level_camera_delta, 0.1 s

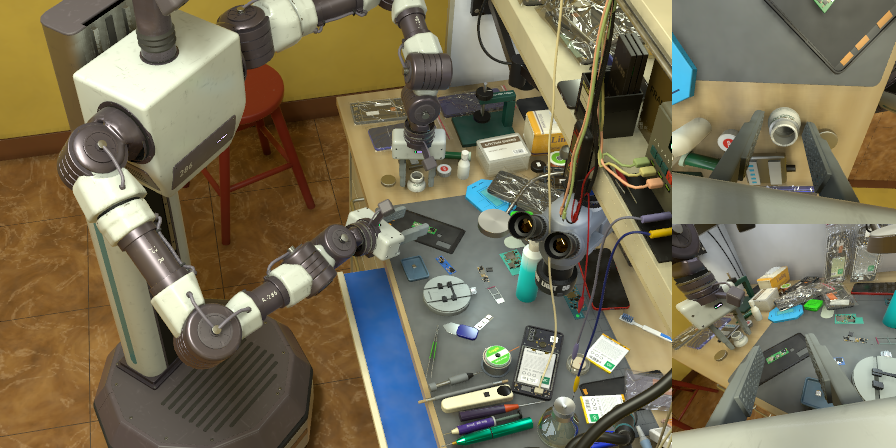R 127 1399 1365, 71 33 62, 66 0 -75, 54. L 148 1488 1566, 0 100 1, -100 0 4, 50. Camera 1499, -1 72 70, 100 2 0

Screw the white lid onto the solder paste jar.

R500500500 L495476501500492500500
